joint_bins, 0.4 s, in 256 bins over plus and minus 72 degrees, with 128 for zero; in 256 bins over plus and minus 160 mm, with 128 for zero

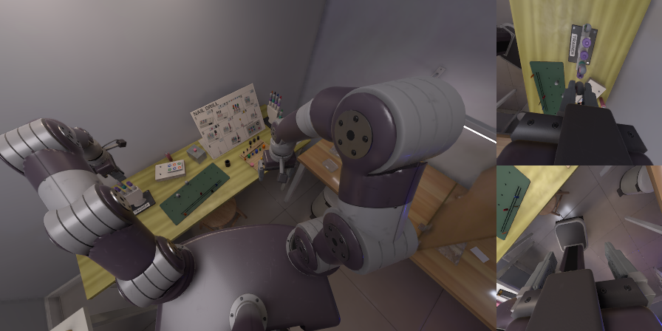R joints -9 -5 23 125 0 37 9, 316 -149 1115, 0 0 -100, 0 -100 0, 94. L joints 35 38 21 74 0 47 84, 445 463 1029, 0 0 -100, 87 50 0, 17. Torso joints 814. Base. Camera 11 -8 1676, 54 -8 -84, -14 -99 0

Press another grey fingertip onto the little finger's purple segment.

128 128 128 128 128 128 128 255 128 129 128 128 128 127 128 0 128 128 128 128
